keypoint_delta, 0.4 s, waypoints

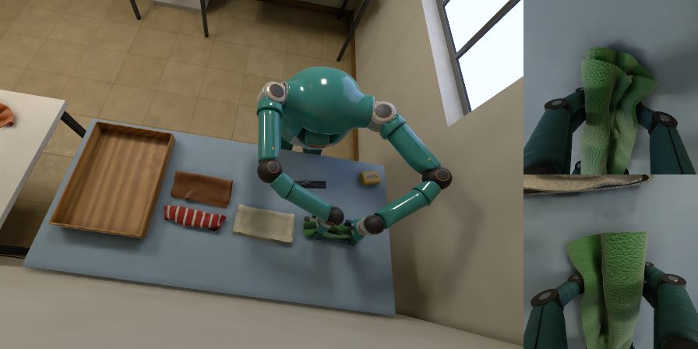R 363 1100 194, 0 100 0, 12 0 99, 44, tips 0 -34 145, 12 28 146, -12 27 146. L 513 1099 165, -1 100 0, -13 0 -99, 17, tips 0 16 144, 12 -18 146, -12 -18 146. Base. Camera 1117, 9 92 38, 99 -10 0

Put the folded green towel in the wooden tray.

R500501500503500523497500478t500507500i500494500m500494500 L500501500502500515498500485t500490496i500511497m500511497 B500500500
